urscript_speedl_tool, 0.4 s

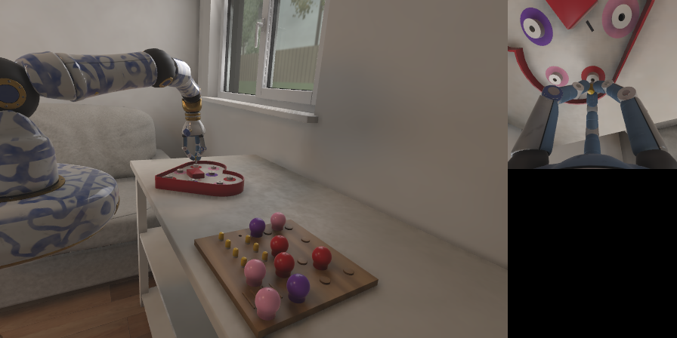R -213 278 1095, 8 100 4, -82 5 57, 7, tips 0 -13 146, 9 5 147, -10 5 146. Camera 352, 2 27 96, 100 -8 0

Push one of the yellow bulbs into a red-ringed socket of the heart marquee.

speedl(in_tool([0.001, 0.001, 0.022, 0.00, 0.00, 0.00]), a=5)
rq_move(255)
set_thumb([0.000, 0.000, 0.000])
set_index([0.000, 0.000, 0.000])
set_middle([0.000, 0.000, 0.000])
